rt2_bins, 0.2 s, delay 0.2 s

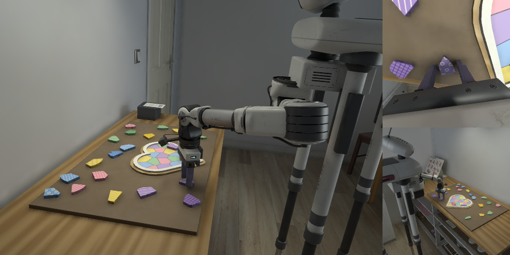R 553 143 853, 0 0 -100, 42 -91 0, 49. Base. Camera 440 975 1332, 12 -94 -33, -99 -16 7

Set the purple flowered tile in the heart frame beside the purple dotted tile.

0 128 128 127 128 128 128 187 128 128 128
